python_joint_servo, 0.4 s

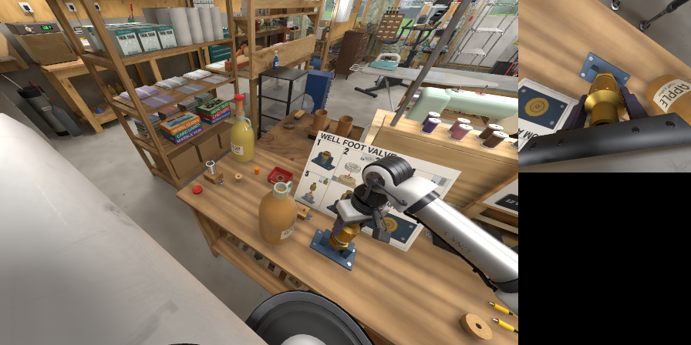R joints 72 93 -79 133 -80 96 -161, 584 -31 141, -1 0 -100, -68 74 0, 57. Torso joints 596. Base. Camera 239 45 611, 59 40 -70, 56 -83 0
arm.servo_j([1.251, 1.632, -1.385, 2.318, -1.395, 1.668, -2.805])
arm.gripper.move(0.057)
torso.move(0.596)
base.move(0.000, 0.000, 0.000)

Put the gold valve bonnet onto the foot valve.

arm.servo_j([1.253, 1.623, -1.405, 2.324, -1.416, 1.658, -2.801])
arm.gripper.move(0.047)
